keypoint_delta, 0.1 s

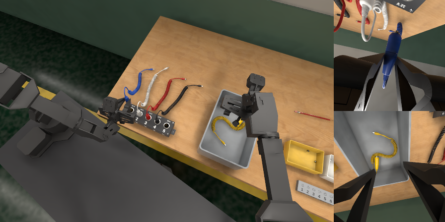R 231 633 240, 0 99 17, -94 -6 35, 53. L -200 703 347, 28 34 90, -95 -1 31, 19. Camera 849, -3 92 38, 100 4 0

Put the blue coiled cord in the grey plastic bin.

R480475484501494535498490526 L490458511536501490514501490
